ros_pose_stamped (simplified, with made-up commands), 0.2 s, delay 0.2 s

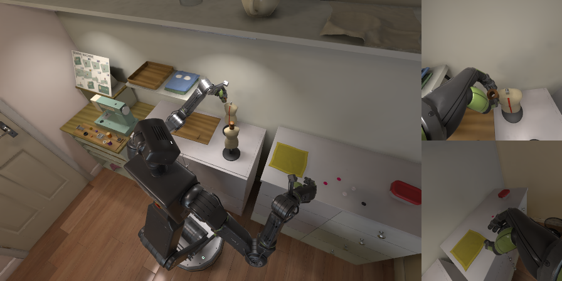R 404 -461 337, 70 42 -58, 51 -86 -1, 27, tips 15 26 124, 21 68 126, 4 68 125, -12 68 121, -28 71 110. L 635 143 323, 21 -28 -94, -85 -53 -3, 20, tips 15 -29 124, 24 -63 125, 6 -66 125, -10 -43 56, -22 -42 51. Base. Camera -101 -452 1147, 42 44 -80, 65 -76 -7
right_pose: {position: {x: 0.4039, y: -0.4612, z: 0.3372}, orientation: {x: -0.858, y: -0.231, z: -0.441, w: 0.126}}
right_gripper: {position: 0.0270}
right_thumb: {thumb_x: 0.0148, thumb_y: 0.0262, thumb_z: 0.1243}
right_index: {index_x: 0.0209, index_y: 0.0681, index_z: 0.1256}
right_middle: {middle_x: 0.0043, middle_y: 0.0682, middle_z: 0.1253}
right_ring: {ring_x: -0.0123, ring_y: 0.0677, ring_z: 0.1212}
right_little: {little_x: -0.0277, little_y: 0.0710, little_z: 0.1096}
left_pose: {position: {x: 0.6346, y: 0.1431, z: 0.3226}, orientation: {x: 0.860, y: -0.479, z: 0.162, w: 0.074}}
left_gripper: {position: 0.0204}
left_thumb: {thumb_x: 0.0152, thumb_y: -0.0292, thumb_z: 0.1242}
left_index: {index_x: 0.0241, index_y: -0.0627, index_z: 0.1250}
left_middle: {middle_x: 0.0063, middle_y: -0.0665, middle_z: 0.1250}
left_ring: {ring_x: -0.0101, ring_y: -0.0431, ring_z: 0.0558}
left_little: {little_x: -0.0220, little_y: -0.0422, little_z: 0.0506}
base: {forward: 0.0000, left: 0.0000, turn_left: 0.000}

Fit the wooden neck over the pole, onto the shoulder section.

right_pose: {position: {x: 0.4037, y: -0.4608, z: 0.3379}, orientation: {x: -0.858, y: -0.231, z: -0.441, w: 0.125}}
right_gripper: {position: 0.0271}
right_index: {index_x: 0.0208, index_y: 0.0687, index_z: 0.1255}
right_middle: {middle_x: 0.0043, middle_y: 0.0681, middle_z: 0.1253}
right_ring: {ring_x: -0.0122, ring_y: 0.0680, ring_z: 0.1210}
right_little: {little_x: -0.0275, little_y: 0.0714, little_z: 0.1096}
left_pose: {position: {x: 0.6475, y: 0.1296, z: 0.3375}, orientation: {x: 0.856, y: -0.487, z: 0.149, w: 0.094}}
left_gripper: {position: 0.0053}
left_thumb: {thumb_x: 0.0160, thumb_y: -0.0436, thumb_z: 0.1199}
left_index: {index_x: 0.0228, index_y: -0.0555, index_z: 0.1225}
left_middle: {middle_x: 0.0064, middle_y: -0.0599, middle_z: 0.1221}
left_ring: {ring_x: -0.0102, ring_y: -0.0433, ring_z: 0.0557}
left_little: {little_x: -0.0216, little_y: -0.0422, little_z: 0.0505}
